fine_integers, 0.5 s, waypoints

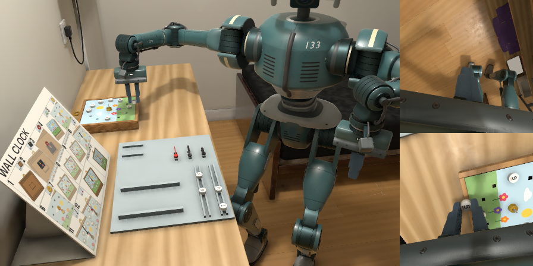R 259 -530 104, 0 -1 -100, 60 -80 0, 18. L 421 260 148, -1 0 -100, -8 -100 0, 0. Base. Camera 1197 288 690, -74 -43 -52, -48 87 -3
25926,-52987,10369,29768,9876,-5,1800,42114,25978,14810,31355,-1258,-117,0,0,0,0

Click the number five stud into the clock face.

20008,-61891,7749,29731,9850,-116,4,42111,25996,14755,31363,-1258,-122,0,-2,-2,-1
